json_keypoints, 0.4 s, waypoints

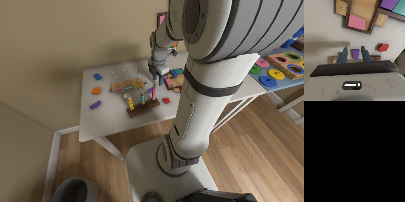R 427 -45 52, 1 0 -100, -96 -29 -1, 42. Camera -8 128 527, 54 -18 -82, -31 -95 0
{"arm": {"points": [426.0, -45.0, 172.3, 456.6, -36.2, 52.5, 397.1, -54.5, 52.1]}}

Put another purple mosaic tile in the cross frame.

{"arm": {"points": [413.1, -17.4, 163.0, 442.0, -6.4, 43.0, 383.9, -28.5, 43.1]}}
